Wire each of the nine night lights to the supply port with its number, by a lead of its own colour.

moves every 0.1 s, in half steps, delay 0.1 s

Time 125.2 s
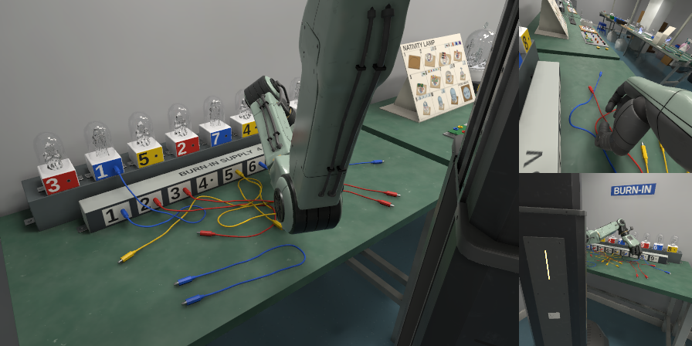C531 R540626479504595532599500486012t522534629i523579631m508552589r487548579e524590381

R573516523504554498500
R555514519502540497500
R536512511501526498500
R517506504501514498500
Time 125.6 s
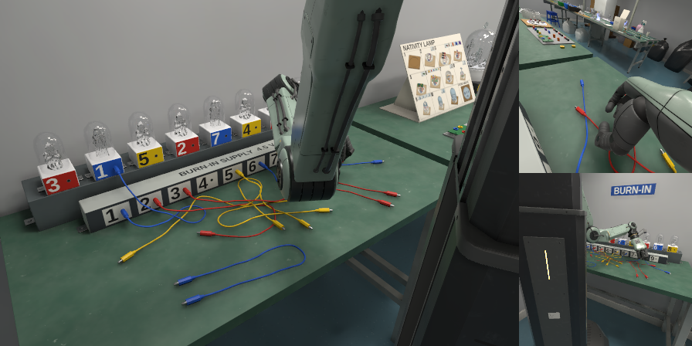C531 R555629484517594531589500453012t522534629i523579631m508552589r487548579e525586392

hold
R498498499500500500500
hold
R501502503
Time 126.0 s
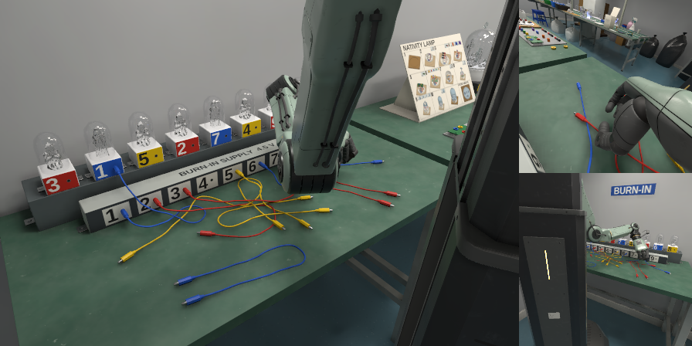C531 R557630484519593530585500448012t522534629i523579631m508552589r487548579e525585394

R507508512500506500500
R514514523500512500500
R519518536500518500500
R522524543502520501500
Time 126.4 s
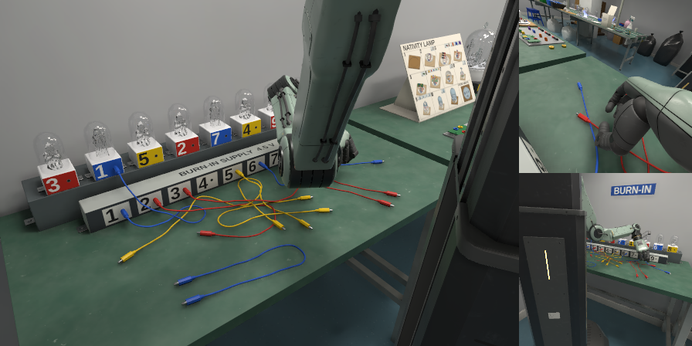C531 R559632488521593529582500443012t522534629i523579631m508552589r487548579e525581402

R522526540502518501500
R518528528500516500500
R509524515500510500500
R502520504
